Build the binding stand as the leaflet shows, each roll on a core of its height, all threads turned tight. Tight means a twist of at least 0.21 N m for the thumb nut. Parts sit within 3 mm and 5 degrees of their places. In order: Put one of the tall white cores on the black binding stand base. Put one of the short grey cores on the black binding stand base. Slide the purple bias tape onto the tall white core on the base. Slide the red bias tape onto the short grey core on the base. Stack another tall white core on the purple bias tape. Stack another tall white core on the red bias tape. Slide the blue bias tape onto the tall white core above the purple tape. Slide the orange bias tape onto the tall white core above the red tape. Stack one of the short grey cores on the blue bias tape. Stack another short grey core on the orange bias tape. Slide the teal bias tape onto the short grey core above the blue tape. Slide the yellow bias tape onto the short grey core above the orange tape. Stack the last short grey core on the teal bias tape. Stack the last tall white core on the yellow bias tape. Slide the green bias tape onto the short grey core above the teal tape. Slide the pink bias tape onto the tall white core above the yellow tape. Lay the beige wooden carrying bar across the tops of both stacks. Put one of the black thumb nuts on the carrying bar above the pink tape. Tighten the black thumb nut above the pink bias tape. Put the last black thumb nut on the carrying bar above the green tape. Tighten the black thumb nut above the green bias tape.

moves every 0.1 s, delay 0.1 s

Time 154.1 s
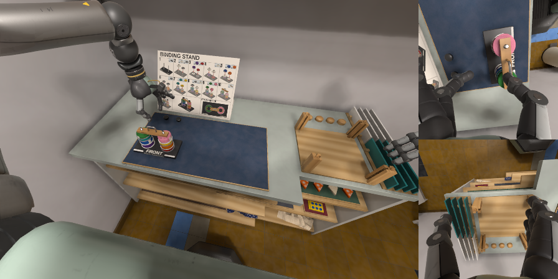C550 R644590309500600501402500520126t500425645i523574647m500574647r477574647e629503236 L445608374512599493452499412050t500535645i523398629m500467647r477400631e401522315 E512550

L514526531504534503500e549510523
L514527531505534502500e547519523
L515527532505534502500e545526520
L514527532505533502500e543532517
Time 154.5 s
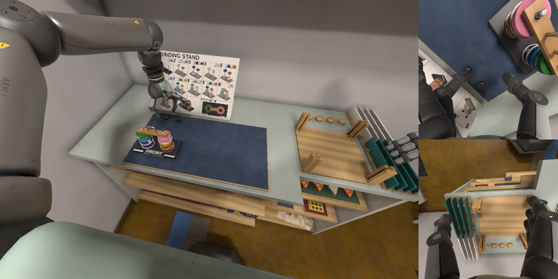C550 R644590308500600501402500520126t500425645i523574647m500574647r477574647e628503235 L453621390503600494412500453050t500535645i523398629m500467647r477398629e427529327 E512550

L513526530505532501500e541536514
L510520523504525500500e533531509
L506514515503517500500
L502506507502509500500
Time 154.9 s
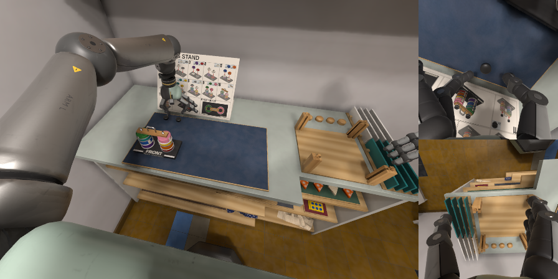C550 R644590308500600501402500520126t500425645i523574647m500574647r477574647e628503235 L458631401500600498400500491050t500535645i523398629m500467647r477398629e438539331 E512550

L500501501502503500500
hold
hold
hold
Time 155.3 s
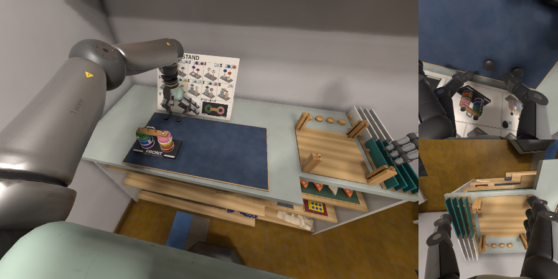C550 R644590308500600501402500520126t500425645i523574647m500574647r477574647e628503235 L459633403500600500400500499050t500535645i523398629m500467647r477398629e441541331 E512550

hold
L499500497
hold
hold
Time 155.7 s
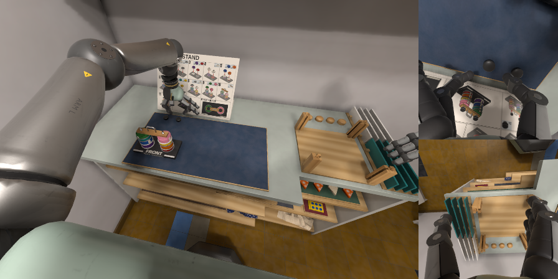C550 R644590308500600501402500520126t500425645i523574647m500574647r477574647e628503235 L459633403500600500400500499050t500535645i523398629m500467647r477398629e440541331 E512550

hold
L499505498t500498500m500502500
L499512498t500494500m500506500
L498516498e507520501
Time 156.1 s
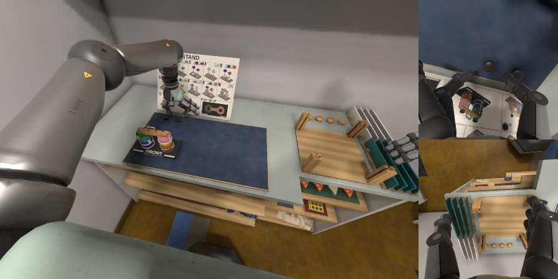C550 R644590308500600501402500520126t500425645i523574647m500574647r477574647e628503235 L459635403500600500400500499049t500534645i523398629m500467647r477398629e440541331 E512550

L499518498t500494500m500506500e507521501
L499516498t500494500m500506500e506516501
L499510498t500494500m500506500e506511501
L499505498t500494500m500506500e505506499
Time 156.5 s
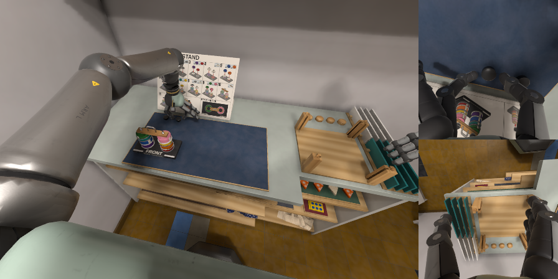C550 R644590308500600501402500520126t500425645i523574647m500574647r477574647e628503235 L459642403500600500400500499034t500527645i523398629m500475647r477398629e441548332 E512550

L499503498t500494500m500506500e504504500
L499502498t500494500m500506500e505504499
L499500498t500497500m500506500
Lt500496499i500500501m500506498r500500501
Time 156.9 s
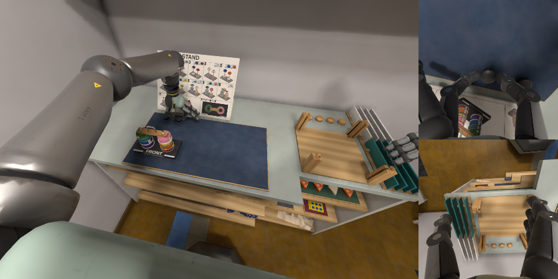C550 R644590308500600501402500520126t500425645i523574647m500574647r477574647e628503235 L459643403500600500400500499024t500522646i523398629m500480648r477398629e441549332 E512550

Lt500493497i500503503m500512495r500503503
Lt500488496i500506505m500517493r500506505
L498498498t500488495i500506505r500506505
L499491497t500488496i500506505m500517494r500506505
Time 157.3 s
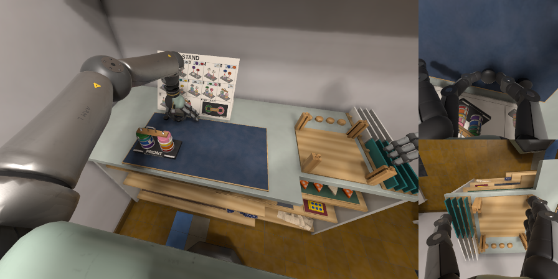C550 R644590308500600501402500520126t500425645i523574647m500574647r477574647e629503235 L459644403500600500400500499022t500521645i523401632m500482647r477401632e441549332 E512550

L499481495500501500500i500506505r500506505
L497472485500506500500i500507505m500517493r500507505
L495466475500512500500i500507505m500518493r500507505
L495465468499518500500
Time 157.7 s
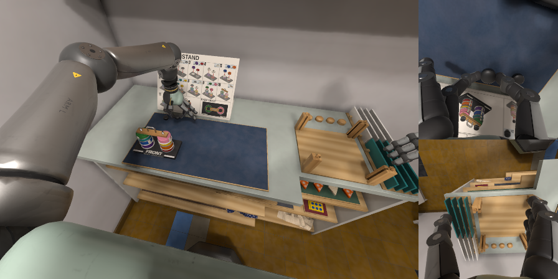C550 R644590308500600500402500520126t500425645i523574647m500574647r477574647e628503235 L458635399500600500400500506022t500521645i523409638m500481647r477409638e435542331 E512550

L495467465499521500500i500505503r500505503
L495469463499522500500e469471484
L495470463499522499500e472471482
L494474460499522500500i500503501r500502501e474474481
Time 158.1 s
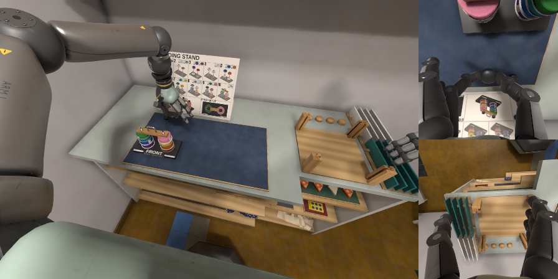C550 R644590308500600500402500520126t500425645i523574647m500574647r477574647e628503235 L457619382500600500408500540022t500521645i523415642m500481647r477415642e415525323 E512550

L494479457499522500500e474479481
L495486458499521500500i500503502r500502501e475486482
L495493461499518500500i500504502r500502501e479492485
L495498471499513500500
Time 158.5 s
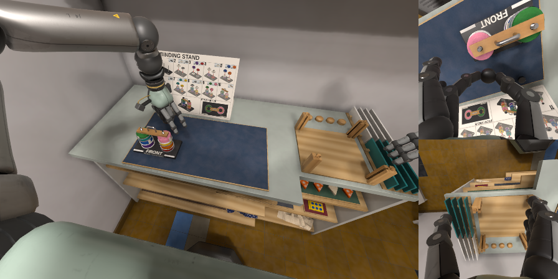C550 R644590308500600501402500520126t500425645i523574647m500574647r477574647e629503235 L455612366500600500423500564022t500521645i523417643m500481647r477416643e406518316 E512550

L497499481499509500500i500501500r500502501
L499500491i500501500r500502501
L499500497500501500500i500502501
hold
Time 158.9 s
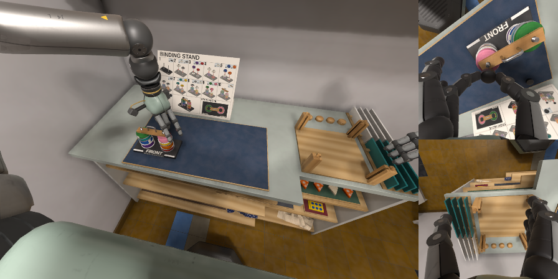C550 R644590308500600501402500520126t500425645i523574647m500574647r477574647e629503235 L454612360500600500431500572022t500521645i523421644m500481647r477418644e401517313 E512550

hold
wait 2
L500499499
hold
hold
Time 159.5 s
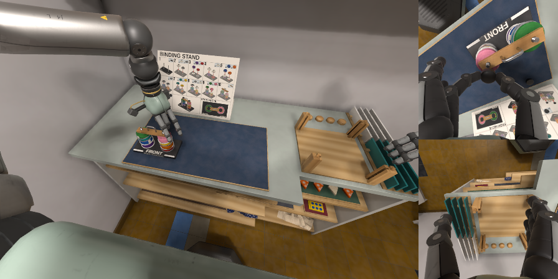C550 R644590308500600501402500520126t500425645i523574647m500574647r477574647e628503235 L454612359500600500431500572022t500521645i523422646m500481647r477419644e401517312 E512550

L499499500
hold
hold
L497501495
L495502492
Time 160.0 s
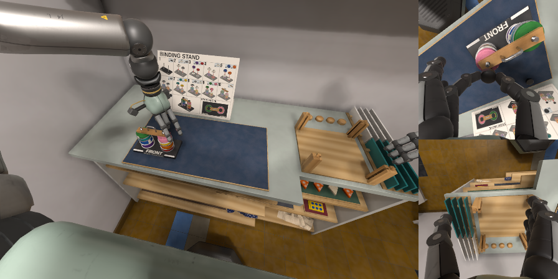C550 R644590308500600501402500520126t500425645i523574647m500574647r477574647e628503235 L454612360500600500431500572022t500521645i523422646m500481647r477419644e401517312 E512550

L495504494
L497506497
L499507498
L499507499500504500500
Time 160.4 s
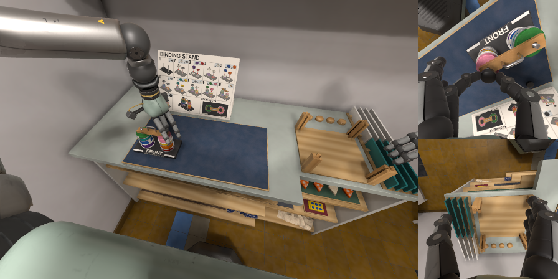C550 R644590308500600501402500520126t500425645i523574647m500574647r477574647e629503235 L453614358500600500431500572022t500521645i523422646m500481647r477419644e399518312 E512550

L499504499500521500500
L499501499500540499500e504494500
L499500500500549499500
L500500500500551500500e503500502
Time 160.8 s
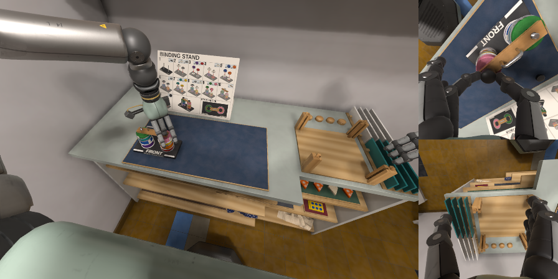C550 R644590308500600501402500520126t500425645i523574647m500574647r477574647e629503235 L453616358500600500456500590022t500521645i523422646m500481647r477419644e399518312 E512550

L500500500500550500500
L499500500500550500500
L500500500501550500500e501501501
L500500500501550499500
